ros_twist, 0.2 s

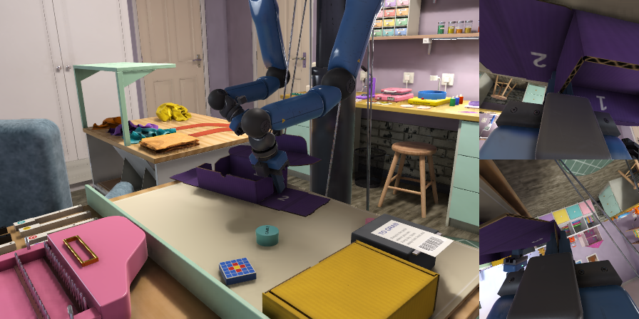R 269 -63 105, -14 80 -58, -98 -1 22, 6. L 445 117 29, -43 0 -90, 0 -100 0, 6. Base. Camera 1289 713 423, -72 -63 -29, -65 76 -3

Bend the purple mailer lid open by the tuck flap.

right_twist: {linear: {x: 0.000, y: 0.000, z: 0.005}, angular: {x: 0.00, y: 0.00, z: 0.00}}
right_gripper: {position: 0.000}
left_twist: {linear: {x: 0.000, y: 0.000, z: 0.000}, angular: {x: 0.00, y: 0.00, z: 0.00}}
left_gripper: {position: 0.001}
cmd_vel: {linear: {x: 0.000, y: 0.000}, angular: {z: 0.00}}
